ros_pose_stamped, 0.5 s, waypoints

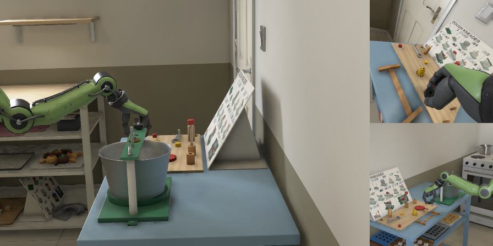R 674 -32 92, 0 0 -100, 95 33 0, 22, tips 15 28 124, 23 65 125, 7 65 125, -10 42 56. Base. Camera 520 -1807 571, 17 95 -24, 98 -19 -3
pose: {position: {x: 0.6744, y: -0.0320, z: 0.0925}, orientation: {x: 0.580, y: 0.814, z: 0.000, w: 0.000}}
gripper: {position: 0.0224}
thumb: {thumb_x: 0.0155, thumb_y: 0.0279, thumb_z: 0.1244}
index: {index_x: 0.0233, index_y: 0.0653, index_z: 0.1250}
middle: {middle_x: 0.0066, middle_y: 0.0653, middle_z: 0.1253}
ring: {ring_x: -0.0100, ring_y: 0.0421, ring_z: 0.0562}
base: {forward: 0.0000, left: 0.0000, turn_left: 0.000}

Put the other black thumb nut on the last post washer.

pose: {position: {x: 0.6787, y: -0.0525, z: 0.2241}, orientation: {x: 0.598, y: 0.801, z: 0.001, w: 0.002}}
gripper: {position: 0.0075}
thumb: {thumb_x: 0.0164, thumb_y: 0.0392, thumb_z: 0.1218}
index: {index_x: 0.0226, index_y: 0.0602, index_z: 0.1239}
middle: {middle_x: 0.0064, middle_y: 0.0601, middle_z: 0.1235}
ring: {ring_x: -0.0100, ring_y: 0.0421, ring_z: 0.0561}
